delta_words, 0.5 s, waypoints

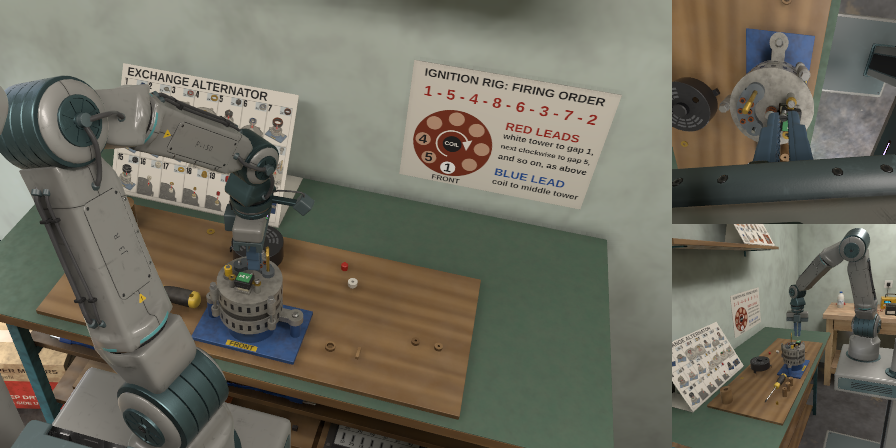R -103 871 870, 0 100 0, -7 0 -100, 8. Base. Camera 1087, 3 67 74, 100 -4 0

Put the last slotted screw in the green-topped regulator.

R left 47 down 10 away 5 cw 11 close 8 B500500500
